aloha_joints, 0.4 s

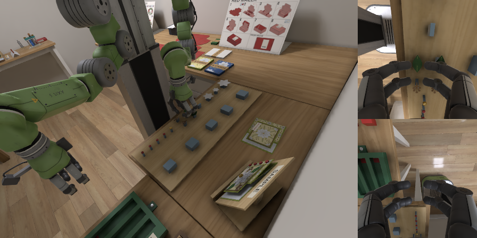R joints 56 -27 95 42 121 149 -117, 300 -515 910, 0 3 -100, -100 -1 0, 22, tips 18 -19 131, 18 19 130, -18 19 131, -18 -19 130. L joints -52 -25 53 87 64 -151 -65, 286 -74 827, 0 -4 -100, 100 1 0, 22, tips 19 19 131, 18 -19 131, -18 -19 131, -18 19 130. Torso joints 676. Base. Camera 731 -429 1312, -60 43 -67, 70 69 -18
[-0.907, -0.429, 0.927, 1.519, 1.113, -2.632, -1.130, 0.18, 0.019, 0.019, 0.131, 0.018, -0.019, 0.131, -0.018, -0.019, 0.131, -0.018, 0.019, 0.130, 0.979, -0.464, 1.666, 0.741, 2.105, 2.592, -2.034, 0.18, 0.018, -0.019, 0.131, 0.018, 0.019, 0.130, -0.018, 0.019, 0.131, -0.018, -0.019, 0.130, 0.676, 0.000, 0.000, 0.000]

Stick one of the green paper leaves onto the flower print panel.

[-0.907, -0.430, 0.927, 1.522, 1.113, -2.632, -1.129, 0.10, 0.019, 0.015, 0.131, 0.018, -0.013, 0.131, -0.018, -0.014, 0.131, -0.018, 0.014, 0.130, 0.979, -0.464, 1.666, 0.741, 2.105, 2.592, -2.034, 0.17, 0.018, -0.020, 0.131, 0.018, 0.019, 0.130, -0.018, 0.019, 0.130, -0.018, -0.019, 0.130, 0.676, 0.000, 0.000, 0.000]
